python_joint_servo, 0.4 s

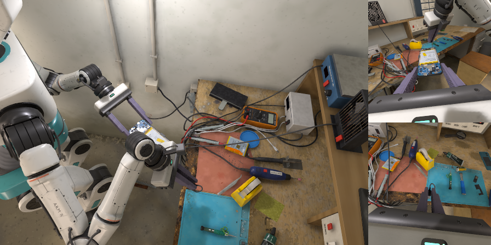R joints -13 56 31 134 -143 107 57, 371 -521 873, 41 -44 -80, -73 -68 1, 10. L joints 21 -8 -52 112 -148 66 -13, 338 -258 877, 19 -89 -41, -98 -21 1, 76. Torso joints 263. Camera 154 -689 1677, 35 39 -85, 80 -60 6
right.servo_j([-0.226, 0.978, 0.542, 2.347, -2.496, 1.869, 0.994])
right.gripper.move(0.010)
left.servo_j([0.360, -0.138, -0.911, 1.954, -2.590, 1.152, -0.232])
left.gripper.move(0.076)
torso.move(0.263)

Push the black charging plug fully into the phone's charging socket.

right.servo_j([0.137, 1.231, 0.066, 2.303, -2.350, 2.002, 1.520])
right.gripper.move(0.000)
left.servo_j([0.359, -0.137, -0.910, 1.955, -2.588, 1.148, -0.234])
left.gripper.move(0.066)
